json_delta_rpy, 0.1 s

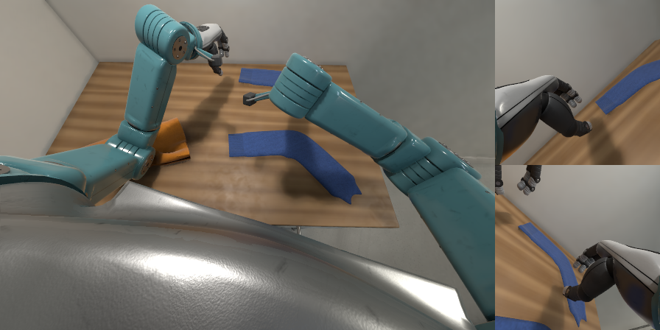R 524 10 956, 33 -10 -94, 94 6 32, 43, tips 15 18 124, 21 76 125, 4 76 125. L 582 232 958, 33 -10 -94, -94 -7 -32, 44, tips 15 -17 124, 21 -77 125, 4 -77 125. Base. Camera 146 18 1284, 39 12 -91, 30 -96 0

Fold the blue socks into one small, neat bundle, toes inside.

{"base": {"forward": 2.6, "left": -1.0, "turn_left": -0.5}}
